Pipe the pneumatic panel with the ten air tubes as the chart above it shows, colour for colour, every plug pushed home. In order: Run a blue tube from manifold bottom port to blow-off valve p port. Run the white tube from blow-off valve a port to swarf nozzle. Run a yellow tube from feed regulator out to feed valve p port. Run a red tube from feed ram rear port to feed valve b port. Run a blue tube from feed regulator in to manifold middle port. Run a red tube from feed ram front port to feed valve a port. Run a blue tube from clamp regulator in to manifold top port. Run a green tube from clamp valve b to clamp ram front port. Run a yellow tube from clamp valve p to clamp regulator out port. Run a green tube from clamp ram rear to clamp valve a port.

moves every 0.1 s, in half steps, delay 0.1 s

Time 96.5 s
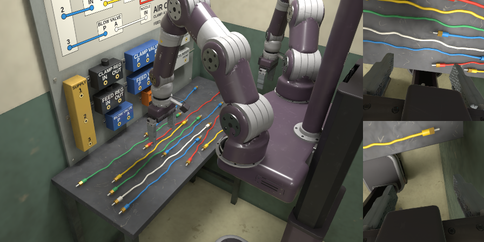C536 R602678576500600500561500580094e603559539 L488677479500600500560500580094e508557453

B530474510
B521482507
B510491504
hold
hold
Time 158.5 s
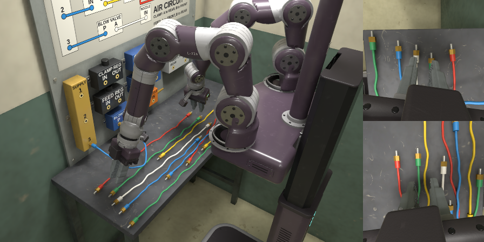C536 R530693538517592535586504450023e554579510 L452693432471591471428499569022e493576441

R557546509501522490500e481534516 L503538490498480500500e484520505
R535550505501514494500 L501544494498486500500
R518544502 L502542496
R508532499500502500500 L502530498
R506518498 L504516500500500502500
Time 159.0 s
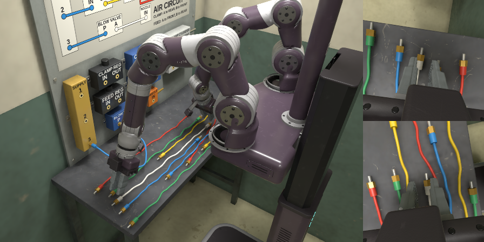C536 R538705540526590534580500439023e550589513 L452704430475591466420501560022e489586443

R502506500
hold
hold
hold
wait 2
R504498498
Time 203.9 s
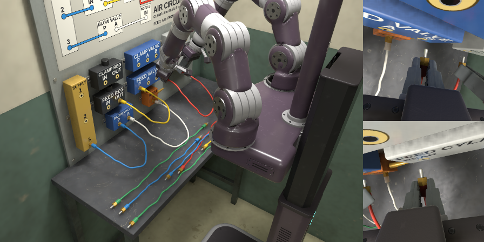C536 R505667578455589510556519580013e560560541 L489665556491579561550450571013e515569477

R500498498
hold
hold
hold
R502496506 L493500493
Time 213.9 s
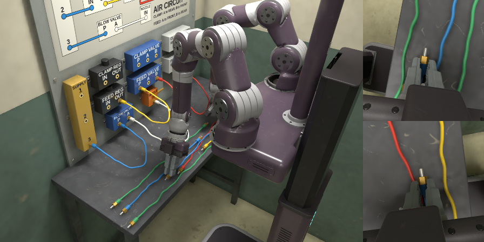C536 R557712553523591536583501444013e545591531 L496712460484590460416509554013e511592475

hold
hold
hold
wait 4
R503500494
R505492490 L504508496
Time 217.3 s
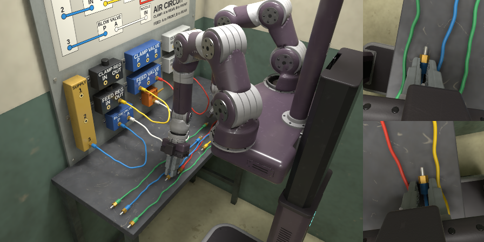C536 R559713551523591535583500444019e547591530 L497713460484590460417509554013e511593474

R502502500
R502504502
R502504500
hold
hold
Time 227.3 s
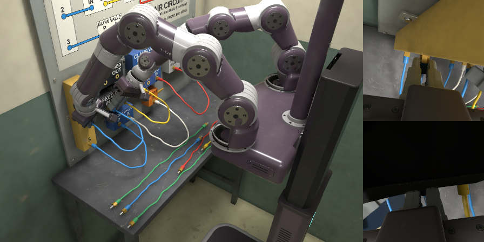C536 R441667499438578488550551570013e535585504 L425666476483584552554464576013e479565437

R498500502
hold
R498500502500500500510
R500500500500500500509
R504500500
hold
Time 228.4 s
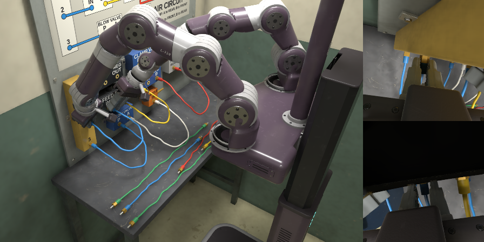C536 R441667498438578488550550571022e536585503 L425666476484584552554464576013e479565437

hold
hold
hold
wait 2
R495504508
R493506511
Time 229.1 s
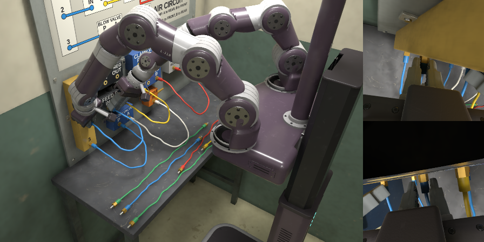C536 R441666498438578488550551571022e535585504 L425666476484584551554463576013e478566437

hold
hold
hold
L495500508
L504500502
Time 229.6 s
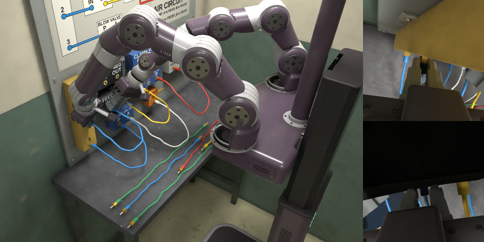C536 R441667499438578488550551570022e535585504 L425666476484584551554464576013e478566437

L508500499
hold
L504500502
L500500504
hold
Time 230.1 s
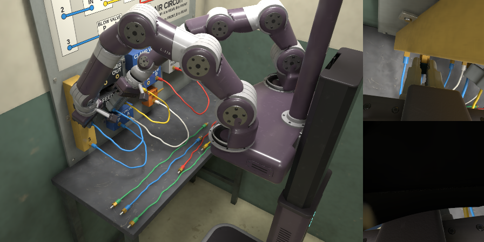C536 R440667499438578488550551570022e535585504 L425666476483584552554464576013e479565437

L500500504
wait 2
L502500502
L504500502500500500510
L504500502500500500508
hold
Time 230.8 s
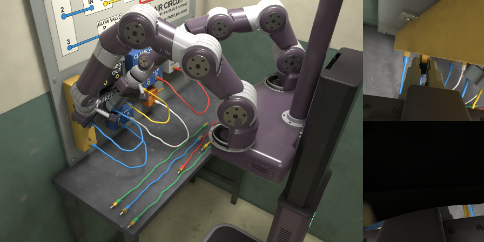C536 R440667499438578488550551570022e535585504 L425666476483584552554464576021e479565437

hold
L506496498
L521498486
L534500477
L531504483
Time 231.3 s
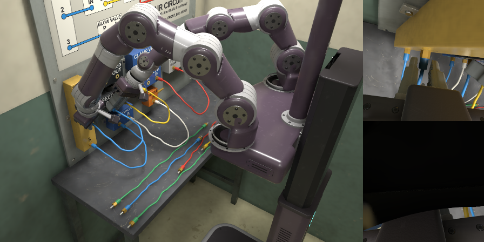C536 R440667499438578488550551570022e535585504 L428666474483584552554464576021e480564436

L522508494
L512508499
hold
hold
L504496500500500500479
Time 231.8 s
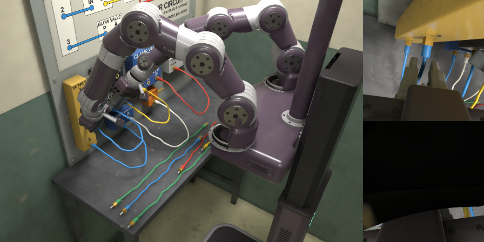C536 R440667499438578488550551570022e535585504 L431668472483584552554464576021e481563435

hold
hold
hold
hold
hold
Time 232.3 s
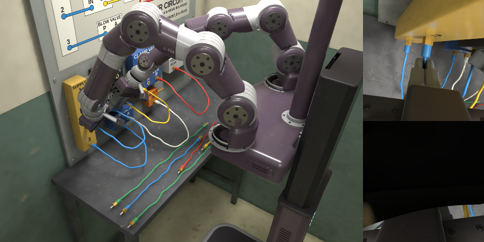C536 R440667499438578488550551570022e535585504 L431668472483584552554463576005e481563435

L497498506
L489498511
L485498511
L483498513
L481496516
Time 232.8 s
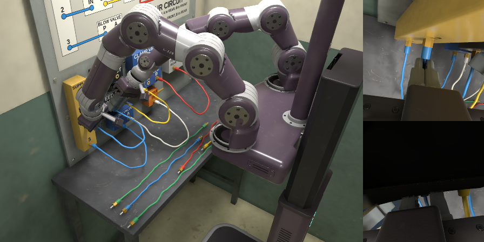C536 R441667499438578488550551571022e535585504 L431668473484584552554463576005e480564436

L481496516
hold
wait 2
L493498507
L502498500
L506500498
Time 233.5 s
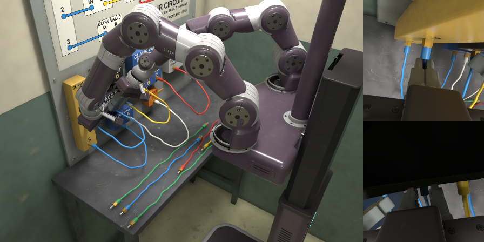C536 R441667499438578488550551570022e535585504 L431668473484584552554463576005e480564436

L504498500
L498498504
L495498506
hold
hold
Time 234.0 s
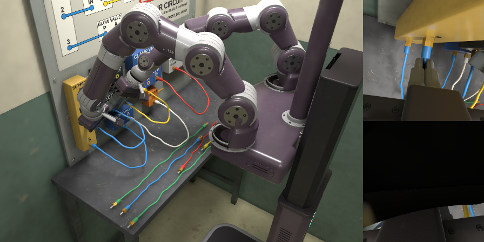C536 R440667499438578488550551570022e535585504 L431668473483584552554463576005e481563435

hold
L496498504500500502521
hold
hold
hold
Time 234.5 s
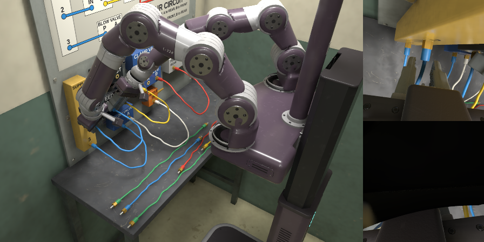C536 R440667499438578488550551570022e535585504 L430668473483584552554464576026e481564435

R504496500 L506496498
R510490501 L505490494
R517482507 L507482489500498500500
R531474515502502500500 L513472483
R546468524502506500500 L518466480498494500500
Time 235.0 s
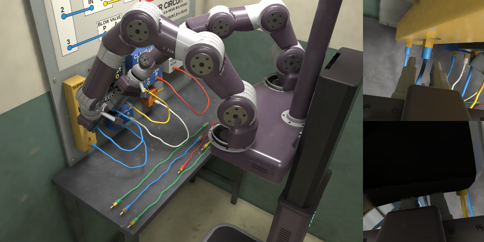C536 R442666500438578488550551570022e537583504 L430666472482584552553464576026e482562435

R562468539504512498500 L531470483496488498500
R573472556506516498500 L543480488494484499497
R580478569508520497500 L552488494492480497500
R585482575510524495500 L554492499490476497500
R587484579510526495500 L558496501490476497500
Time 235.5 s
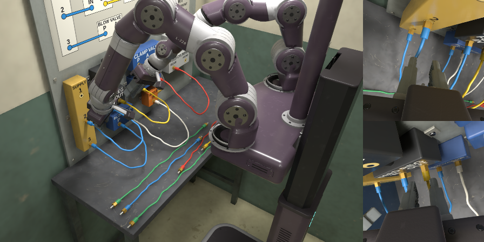C536 R458658512438578498558547566022e549571506 L439660468477586546543466584023e491553434

R587484579510526495500 L560498499490476497500
R589484579510526495500 L560498499490474497500
R589486581510528495500 L558498501490476497500
R591486581510528495500 L558496499490476497500
R591486581510526495500 L560496499490476497500
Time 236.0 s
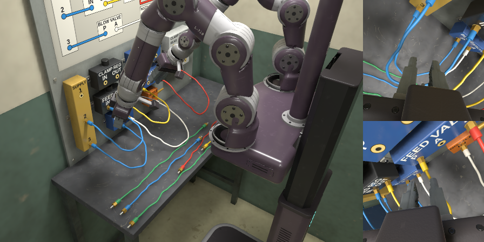C536 R482653534443580521575540552022e558550512 L456659468470590530519475595023e507547439

R591486579510526495500 L562496499490476497500
R591488577510528495500 L560498499490474497500
R589496575509528493500 L556506499490474497500
R586510571507528491500 L552514500490472497500
R584528563503530490500 L548524498490470497500
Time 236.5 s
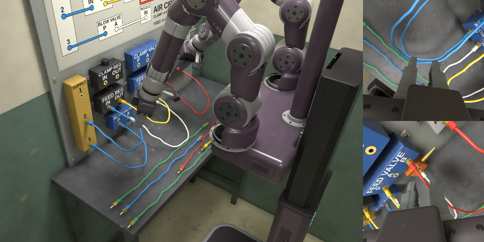C536 R506650555454580539588533535022e566545516 L471660468466593513494484598023e520546441

R583544557499530488500 L546534498488468495500e505520532
R583554553495530488500 L544540498486466495500e494524547
R582560549495530488500 L542544500486464497500
R582562549495530486500 L544544500488464497500
R582562547495532486500 L544544498488466495500
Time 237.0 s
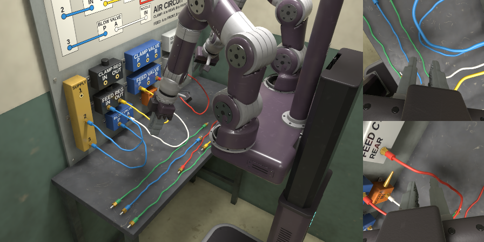C536 R527663570474585546596525510022e564551527 L483670468468594491462496592023e520554452

R582562545495532486500 L544544498488466495500
R582560547495530486500 L546544498488464497500
R582560545495530486500 L546544498488464497500
R582560545495530488500 L546544498488466495500
R582558545495530488500 L544544498488466495500
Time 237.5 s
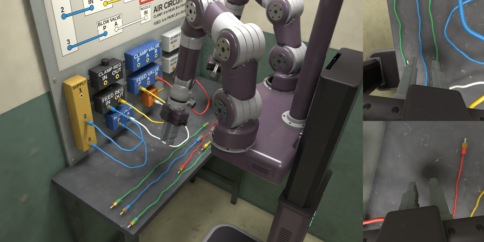C536 R547678582495589545598514484022e562560540 L494681468477593472436507576023e519563464

R582558543495530486500 L544544498488466497500
R571560538495526488500 L540546499490468497500
R561564531497522490500 L534550499492472497500
R542562521497516492500 L524552500496482496500
R525556512500510496500 L514552497498490498500
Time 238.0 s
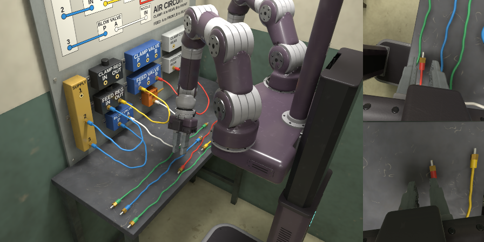C536 R568697594516591539591502459022e564578560 L506696469492589455415518550023e518579479

R512542503 L506540496
R504526498 L502526498
R500512496500500500500 L502512498
hold
hold
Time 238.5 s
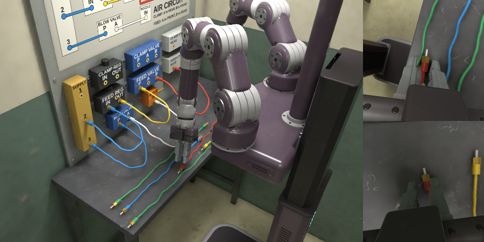C536 R570706595518591538590501456022e564584562 L507704469494589454414518548023e517585481

L500500498
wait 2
R502498496 L500498496
R503496492
R503494490 L498500494
hold
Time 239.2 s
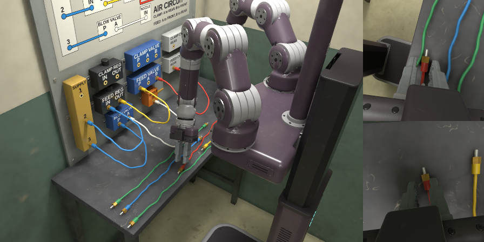C536 R570705594518591538590501456022e564584562 L507704469494589455414518548023e517585481

hold
hold
R504508502500496498500 L502508500500498498500
R508520505500494498500 L502520502500496498500
R506526505500494500500 L502528502
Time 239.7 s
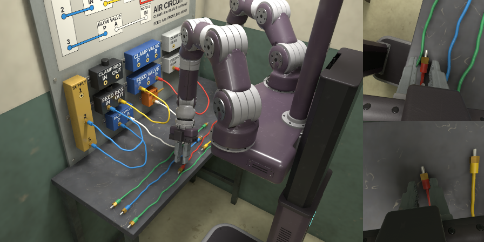C536 R570707595518591538591500458022e565586563 L507706469495589454414519547023e516588482

R504528502500496500500 L500528502
R504524498 L500524500502498500500
R502516498 L500518498
R500506498 L502510496
hold
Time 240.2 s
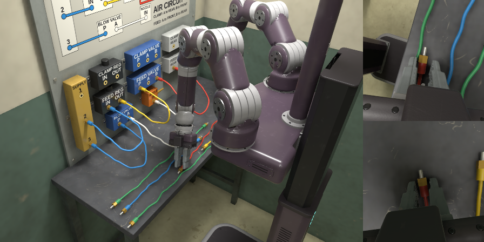C536 R571713595517591538591500460022e565592565 L507712469496589455413519545023e515593483

hold
R502498498502500500478 L502500496500502500477
hold
hold
hold
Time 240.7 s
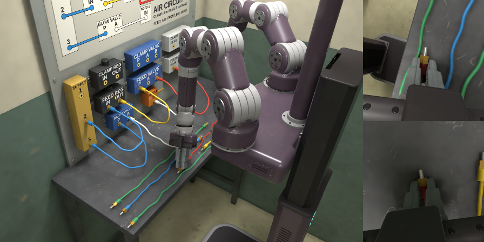C536 R571714595517590539591500460013e565592564 L507712469495589455413519546013e515593483

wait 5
R500498498
R500492496 L502496496
R504484496 L504486496
R507472491500498500500 L505470494
R513456487 L509454493500502500500
R519446482500496500500 L509436493500510500500
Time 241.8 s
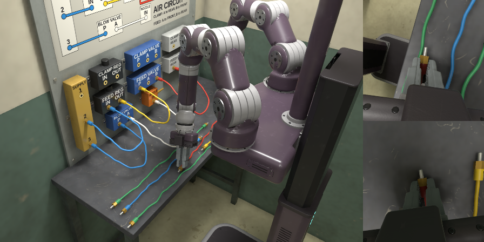C536 R572711595517590539592500460013e566589564 L508709469495589455413519546013e516590482

R520442478500492502500 L506422498502518500500
R524442472498488502500 L500414504502524500500
R525444468498484502500 L497408510502532500500e528416472
R520446470498480502500 L493408515502536500500
R506444481500478502500 L488414523504536500500
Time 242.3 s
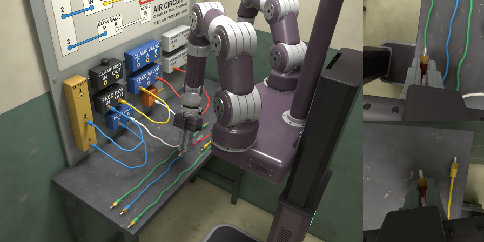C536 R578694588510591540596502471013e575570557 L509685470485591460426517565013e525565473

R490442495498474504500 L480424530504538500500
R467434511498470504500 L473430540504538500500
R450430524498468504500 L466438549504536500500
R441428535499466506500 L463444555504536500500
R435426540499464506500 L461446558504538502500
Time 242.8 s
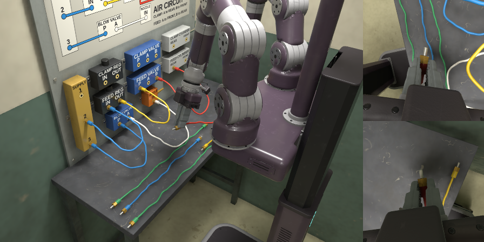C536 R572679589498591540600504494013e579559550 L503668480475592470450514585013e528554466

R433426538499462506500 L461444556506538501500
R433424538499462506500e514488449 L463444555506538499500e499484488
R435422536499464506500e511490465 L463446555506536499500
R429426534499464510500 L465450555506536501500
R435436534499464508500 L465456557506538501500
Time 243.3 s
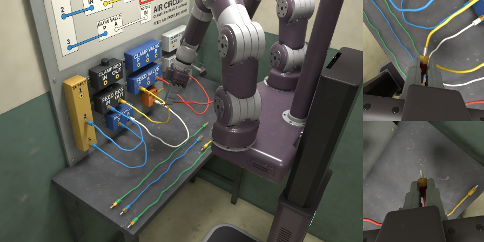C536 R555660600481592535596509527013e581551540 L492653495467593485483510598013e528548461

R444456527499464506500 L469470559506538501500
R451472518499466506500 L473482560506536501500
R457488512499468508500 L475496560506536501500
R463500509501468508500 L477504560506538499500
R464506507501470506500 L479508560506538499500
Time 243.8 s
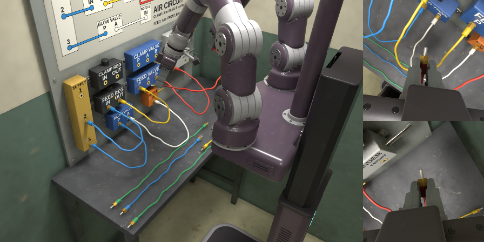C536 R541650606467591525582515556013e580553542 L484647512464593502517505598013e525547463

R464508505499470506500 L479510560508538499500
R466508503499470506500 L481510556508536501500
R470506503501474506500 L482508552506532501500
R478504502500478504500 L487506541504526500500
R486502499500484504500 L492504529504518500500
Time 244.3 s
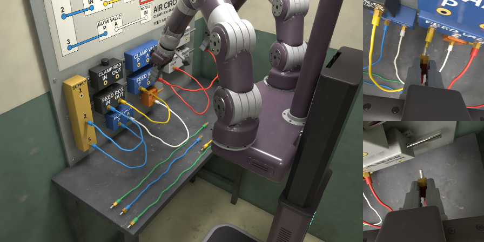C536 R532653609457589513561519577013e577560549 L478649530467593519552501586013e519553470

R492500499500492502500 L495504514504510500500
L498500504502504500500
hold
hold
hold
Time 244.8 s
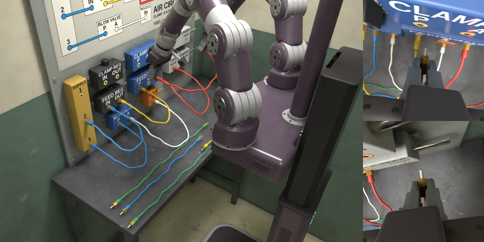C536 R530654609455589510557520580013e577561550 L477650533469592522557500582013e519554471

hold
hold
L502498496
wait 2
L502498496
hold
R500498496 L502500498
R495506488 L504506504
R488514481 L509516511
R480524474 L516530519
